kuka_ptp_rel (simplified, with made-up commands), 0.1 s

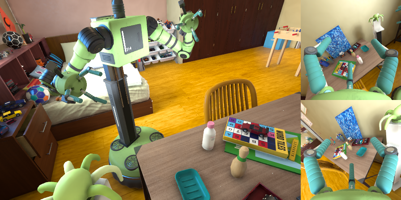R joints -38 26 63 137 95 -43 145, 372 -422 342, 98 16 -7, 16 -98 7, 102. L joints 38 34 -16 138 -115 60 14, 457 36 454, 55 -83 -9, -83 -56 6, 102. Torso joints 727. Camera 774 -629 557, -57 63 -53, 78 62 -9

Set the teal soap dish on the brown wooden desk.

R: PTP_REL {A1 -0.13, A2 0.25, A3 -0.05, A4 0.11, A5 -0.45, A6 0.00, A7 0.38}
L: PTP_REL {A1 -0.18, A2 -0.01, A3 -0.04, A4 -0.06, A5 -0.05, A6 -0.14, A7 -0.16}
